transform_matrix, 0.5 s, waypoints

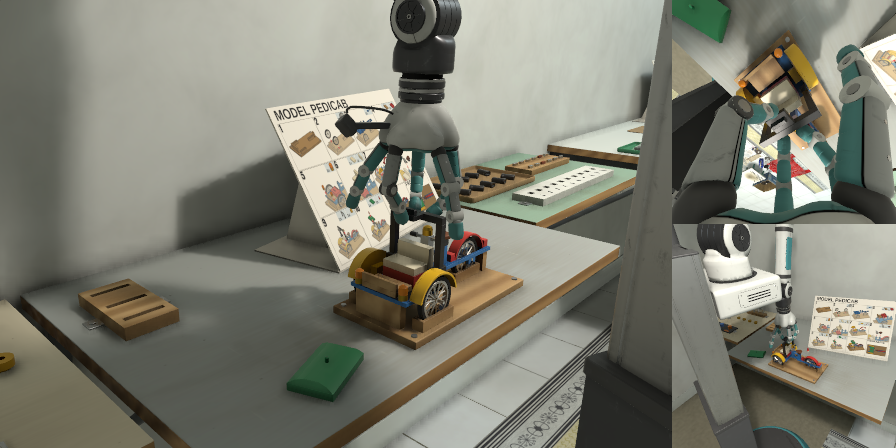R 300 116 153, 0 2 -100, 34 -94 -1, 32, tips 0 -24 146, 90 -29 145, 14 19 146, -14 19 146, -89 -29 145. Base. Camera -358 525 388, 87 -38 -31, -41 -91 0
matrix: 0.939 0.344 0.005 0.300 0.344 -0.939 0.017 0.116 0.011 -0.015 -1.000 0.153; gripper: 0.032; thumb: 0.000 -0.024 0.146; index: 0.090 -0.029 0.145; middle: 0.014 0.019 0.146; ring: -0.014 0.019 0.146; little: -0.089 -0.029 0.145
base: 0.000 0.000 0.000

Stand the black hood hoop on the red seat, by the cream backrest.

matrix: 0.942 0.335 0.005 0.300 0.335 -0.942 0.017 0.116 0.010 -0.014 -1.000 0.148; gripper: 0.017; thumb: 0.000 -0.015 0.142; index: 0.089 -0.029 0.145; middle: 0.012 0.012 0.143; ring: -0.012 0.014 0.143
